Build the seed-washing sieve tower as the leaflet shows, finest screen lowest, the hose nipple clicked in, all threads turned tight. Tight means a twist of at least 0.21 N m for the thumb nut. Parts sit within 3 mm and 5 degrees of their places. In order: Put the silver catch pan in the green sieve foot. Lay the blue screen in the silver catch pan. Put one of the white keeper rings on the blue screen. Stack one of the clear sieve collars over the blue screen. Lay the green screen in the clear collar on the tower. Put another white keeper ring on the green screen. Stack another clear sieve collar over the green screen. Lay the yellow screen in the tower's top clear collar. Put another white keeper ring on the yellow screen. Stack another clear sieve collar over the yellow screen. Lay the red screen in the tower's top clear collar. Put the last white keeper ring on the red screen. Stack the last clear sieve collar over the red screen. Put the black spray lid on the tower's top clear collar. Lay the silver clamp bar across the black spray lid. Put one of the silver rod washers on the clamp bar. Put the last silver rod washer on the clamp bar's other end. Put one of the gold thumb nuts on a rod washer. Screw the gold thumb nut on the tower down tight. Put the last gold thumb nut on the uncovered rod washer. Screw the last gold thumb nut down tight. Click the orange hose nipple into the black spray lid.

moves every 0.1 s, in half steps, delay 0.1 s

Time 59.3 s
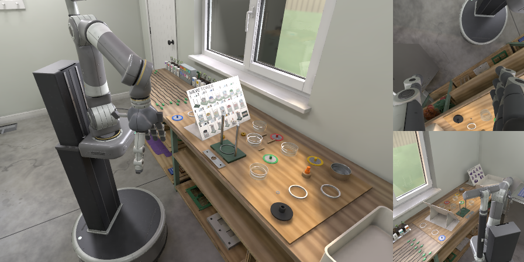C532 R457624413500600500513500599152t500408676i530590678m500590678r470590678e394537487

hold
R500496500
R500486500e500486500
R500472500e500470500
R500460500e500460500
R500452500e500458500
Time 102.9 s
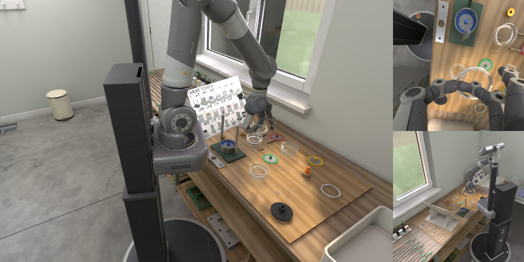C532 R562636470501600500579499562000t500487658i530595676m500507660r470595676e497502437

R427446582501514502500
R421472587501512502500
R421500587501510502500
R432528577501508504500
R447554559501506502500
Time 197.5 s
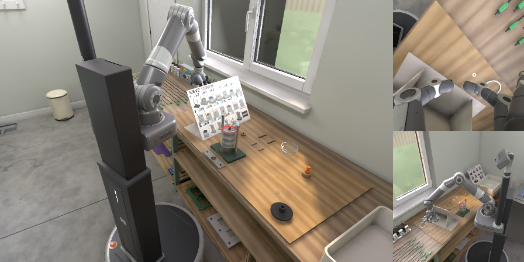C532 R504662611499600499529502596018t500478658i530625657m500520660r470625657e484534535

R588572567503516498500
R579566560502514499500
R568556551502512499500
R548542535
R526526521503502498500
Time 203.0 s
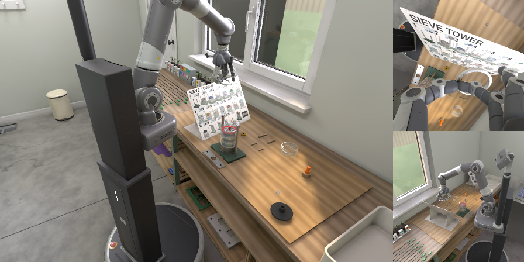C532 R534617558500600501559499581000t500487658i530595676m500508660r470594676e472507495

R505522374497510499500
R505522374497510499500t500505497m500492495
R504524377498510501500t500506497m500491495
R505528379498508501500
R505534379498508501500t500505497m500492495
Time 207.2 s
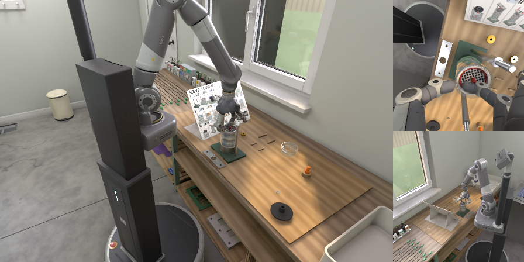C532 R536653497500600500570500571014t500480658i530624657m500518660r470624657e476506482

R537428502t500482504m500520506
R560416503t500480512m500525518
R577416504t500473517m500523516
R586434503500502500500t500469514m500526511
R592462504m500518503
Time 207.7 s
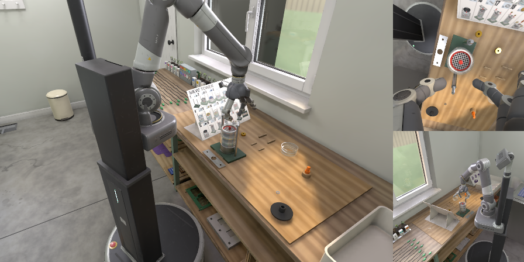C532 R548633497500600500570500572063t500459668i530624657m500545675r470624657e471505480

R600496505
R605526507t500495500
R604550505500502500500
R603566503
R604574505
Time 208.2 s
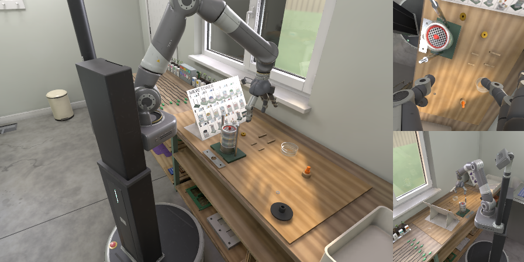C532 R573632499499600500571501571104t500435676i530624657m500562678r470624657e492514485

R603576506
R602576504501502497500
R602576504
R601576507
R598576507
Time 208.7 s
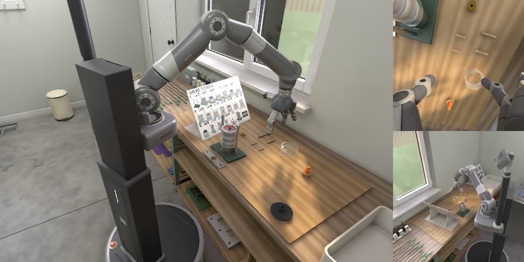C532 R603654500498600499572502570104t500435676i530624657m500562678r470624657e519536490

R587572504
R572564503
R544548502
R522534500
R508516502
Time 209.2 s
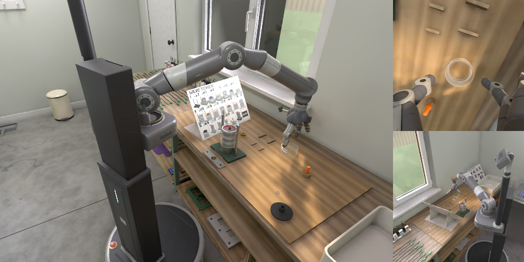C532 R624671501498600500572502570104t500435676i530624657m500562678r470624657e535563490

R503506501
hold
hold
R498514501
R497532502
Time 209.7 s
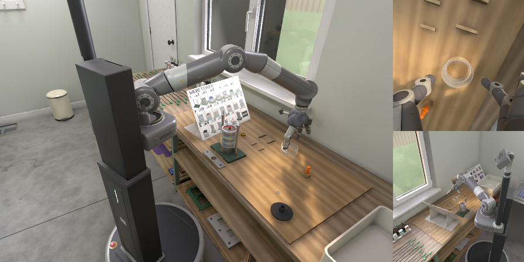C532 R625673501499600500572500570104t500435676i530624657m500563678r470624657e536565490

R497540502
R500536500
R499528498
R500520500
hold
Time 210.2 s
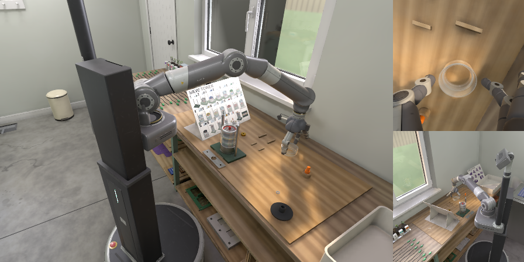C532 R625682501499600500572501570104t500435676i530624657m500562678r470624657e537569490

R500502500
Rt500507500m500495500
Rt500515500m500488500
Rt500514500m500488500
Rt500508500m500488500
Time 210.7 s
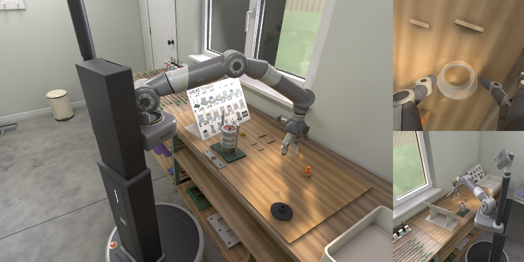C532 R625684501499600500572500570094t500440676i530624657m500558678r470624657e538570490

Rt500494500m500498500
Rt500498500i500497503m500491500r500497502
Rt500505499i500493506m500484498r500493506
Rt500513499i500493506m500477497r500493506
Ri500492506m500481497r500492506
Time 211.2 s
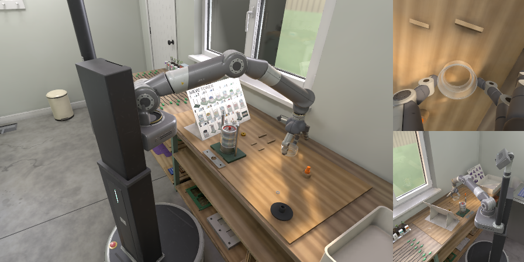C532 R625684501500600500572500570081t500444676i530622659m500548678r470621660e538570490

Rt500517498i500492506m500478496r500492506
Ri500492506r500492506
Ri500492505r500492505
Rt500515499i500492505r500492505
R498498501i500492505r500493504
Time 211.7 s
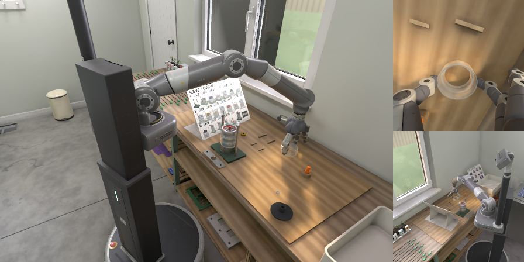C532 R625684501499600500572500570078t500445676i530610668m500547678r470610669e538570490

R497488499i500492505r500492504
R491474501
R469456501r500494503
R445442501i500499500r500494503
R423428501
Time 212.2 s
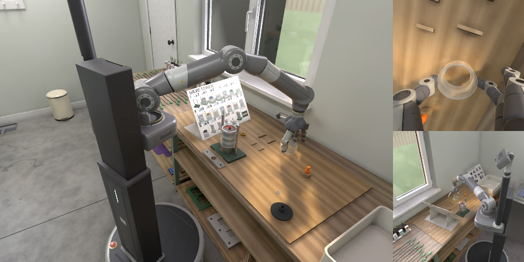C532 R622679501500600500572500570078t500445676i530600675m500547678r470599674e535563491

R410422502
R403418502i500497501
R401418503
R403418502499498503500i500496502m500477496
R403420502
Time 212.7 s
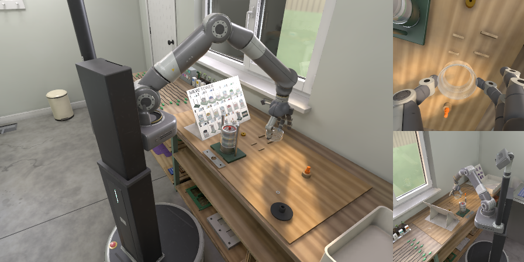C532 R598658502501600500572499570078t500445676i530598675m500547678r470595676e516533490

R403420502
R403418502
R403418502499498503500
R405418501
R403422502
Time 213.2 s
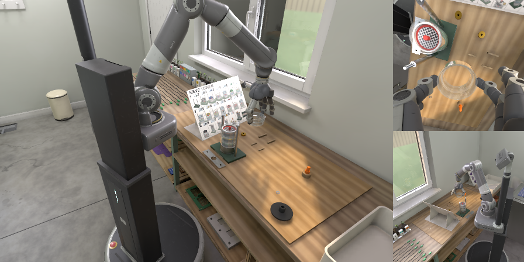C532 R574638502501600500571499570078t500445676i530595676m500547678r470595676e490513486

R406430503
R417454502
R431484501
R449526503
R465560502
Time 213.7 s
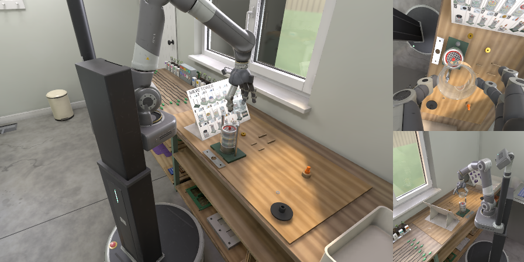C532 R548621503501600500571499571078t500445676i530595676m500547678r470595676e465503479

R482580502
R493584500
R499564498
R502538499500498500500
R500516500
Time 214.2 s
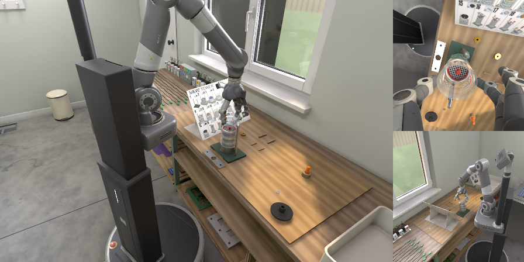C532 R543639503499600500570501571078t500445676i530595676m500547678r470595676e473505482

hold
hold
hold
R500504500
R498510501
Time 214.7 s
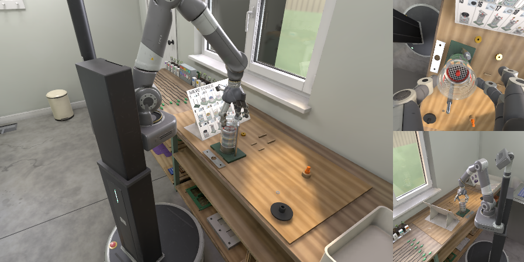C532 R543643503499600500570501572078t500445676i530595676m500547678r470595676e474506483

R498514501
R500514500
R500512500
R500508500
R500504500
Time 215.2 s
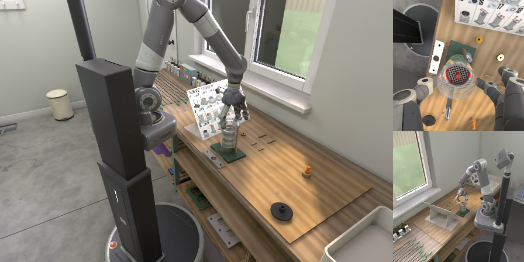C532 R543646503499600500570501572078t500445676i530595676m500547678r470595676e476507484

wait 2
Rt500508500m500489499
Rt500499500m500499500
Rt500499500m500501500
Rt500498500m500503500
Rt500497500m500504500
Rt500497501
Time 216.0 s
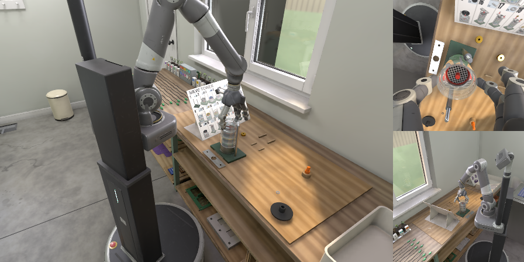C532 R543646503499600500570500572083t500443676i530595676m500549678r470595676e477507484

Rt500497500i500502499m500503500r500502499
Rt500494500i500515492m500510500r500515492
R499492498t500494499i500518489m500510500r500520488
R499478498i500518489r500520487
R496454491500492500500t500498500i500515489r500516489
R489430473500478500500t500501500i500512491r500511492
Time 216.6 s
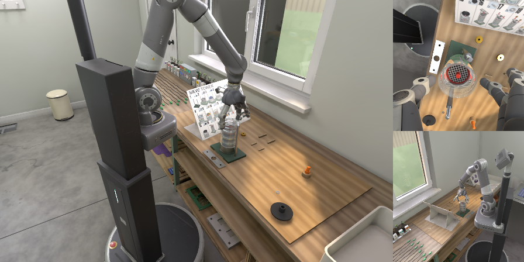C532 R543644503499600500570500572101t500436676i530611667m500560678r470612667e475506483

R483426456500458500500t500501500i500509493r500507494
R479444447500438500500r500503497
R477464443500426500500r500502498
R477488443498420501500r500503497
R477510443498416501500i500501499
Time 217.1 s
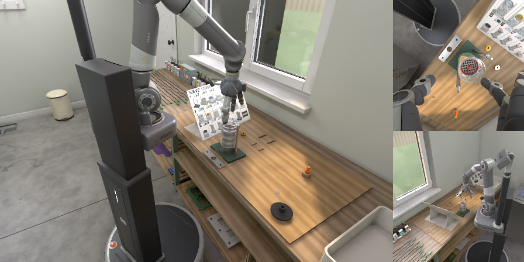C532 R538629492501600500531499595102t500436676i530624658m500561678r470621660e459502475

R477538441498416501500r500505496
R477560441498420501500r500503497
R480586448498438501500r500504496
R484606458500458500500i500502498
R491622475500476500500
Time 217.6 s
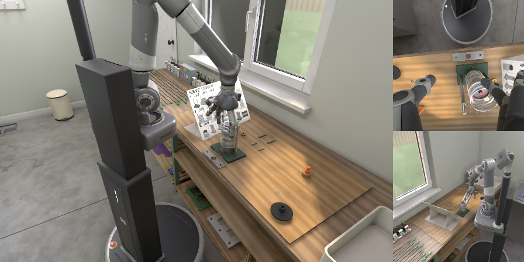C532 R532641476500600500459500591102t500436676i530623658m500561678r470623658e462502474

R494628487499490498500
R497622495
R500606500
R500578500
R499548503
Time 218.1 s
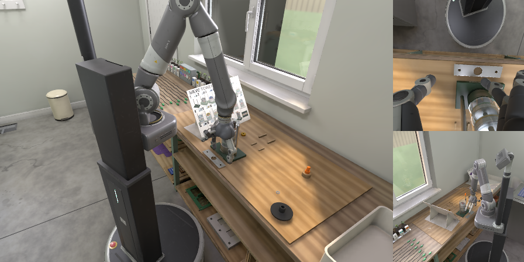C532 R530674472499600500449500586102t500436676i530623659m500561678r470625657e493513477

R499522503
hold
hold
hold
R499514503
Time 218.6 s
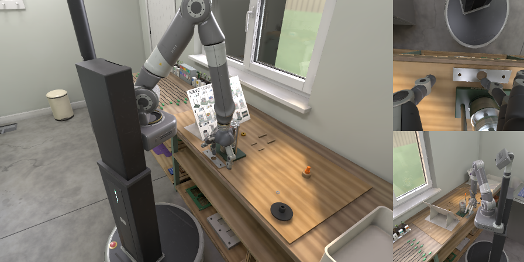C532 R530680472500600500449500586102t500436676i530623659m500561678r470625657e500517476

R499528506
R499532503
R498528501
R500520500
R500512500
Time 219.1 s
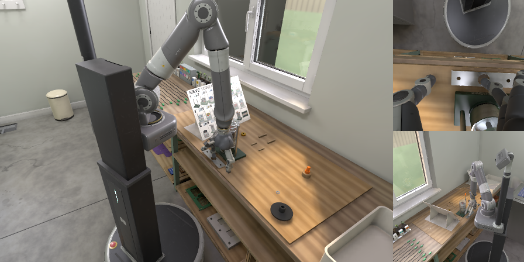C532 R530687473500600500449500586102t500436676i530623659m500561678r470625657e506522476

R504504495
R506502491
R514502481
R521500469
R527500458m500497501
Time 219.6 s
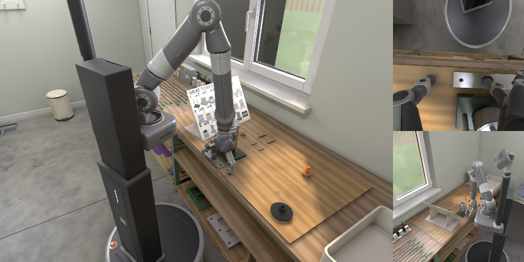C532 R532688471500600500449500586104t500436676i530623659m500564677r470625656e508523473

R534500451m500496501
R538500446m500495501
R540500442m500494501
R540502442m500493501
R537502447
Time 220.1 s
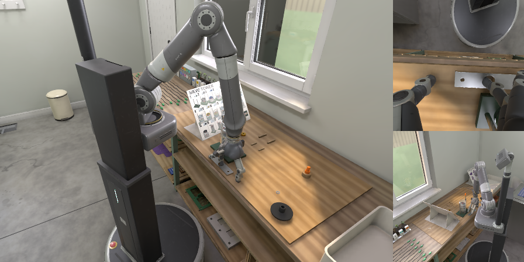C532 R541688458500600500449500586104t500437676i530623659m500565678r470625656e510525464

R530500456m500492501
R524500464t500503500i500501499m500492500r500499502
R518502476t500504500i500499501m500492500r500495505
R508502487t500505500i500498502r500493506
R504500495t500498500i500503497m500499500r500500499
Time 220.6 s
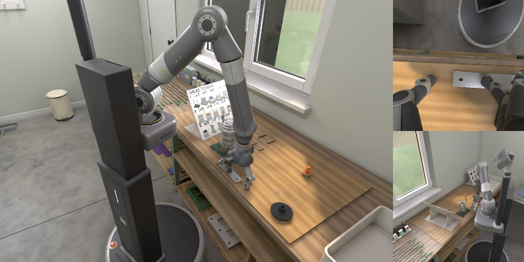C532 R548688447500600501449499586100t500438676i530622660m500562678r470624657e512528457

R501500502t500496500m500501500
hold
Rr500503498
hold
hold
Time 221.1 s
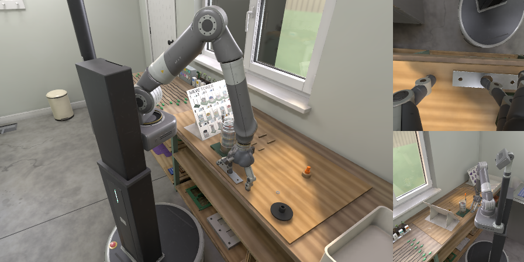C532 R549688446500600500449500586101t500437676i530624657m500561678r470624657e512528457

R500488500
R502474496t500505500m500496500
R514466481t500513500m500488500
R529466464500504500500m500488500
R551468440500508500500m500488499e499504484
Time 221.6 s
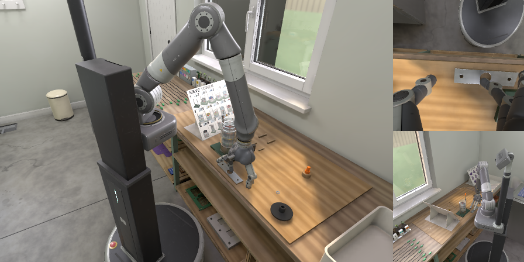C532 R550683445500600500449500586094t500440676i530625657m500558678r470625657e509525457

R567472420500510500500m500488491e512516475
R575478407500514500500t500503500m500488487e521528467
R579482402500516500500t500509492m500487484
R580486403500516500500t500512487m500489490
R578488405500514500500t500512484m500496494
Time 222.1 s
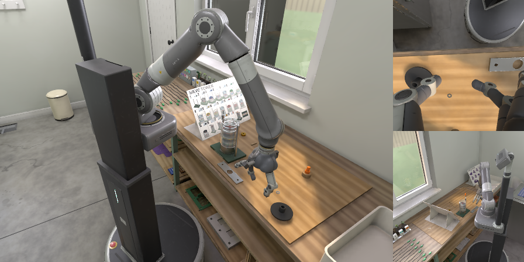C532 R568676423500600500459500591063t500451675i530625657m500537666r470625657e512530450

R567498417499510498500t500511487m500497498
R554508433499508498500t500508492m500497499
R534516461t500506497m500497500
R517520482t500499504i500499501m500498499
R504514495t500496506i500495504m500493498r500497502
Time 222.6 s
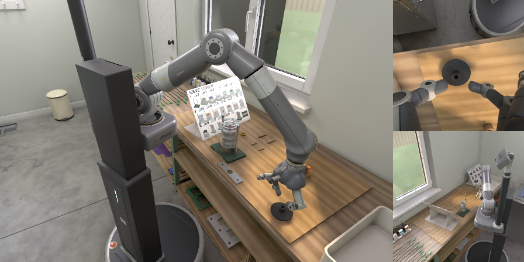C532 R584677403499600501468499595039t500468657i530625657m500530660r470625657e520543440

R500504500t500497501i500500501m500499500r500500499
Rt500501498i500501499m500501501r500501499
hold
R498502501t500502498
R498516501t500503499
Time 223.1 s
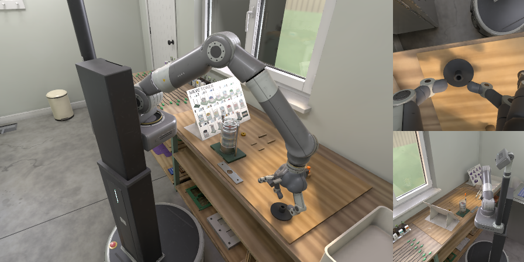C532 R585678402500600500468500595039t500466659i530624657m500528660r470625656e520544440

R499530503
R501536502
R500536500
R500528500
R498520501
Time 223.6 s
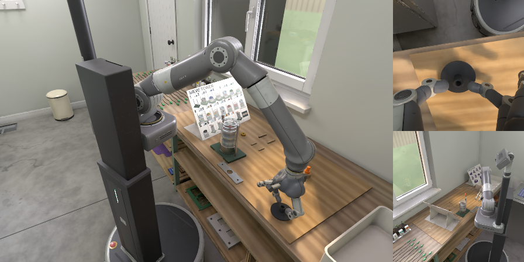C532 R585686402500600500468500595037t500469658i530624657m500529660r470625657e523549438

R500508500
hold
hold
Rt500508500m500492500
Rt500512500m500488500
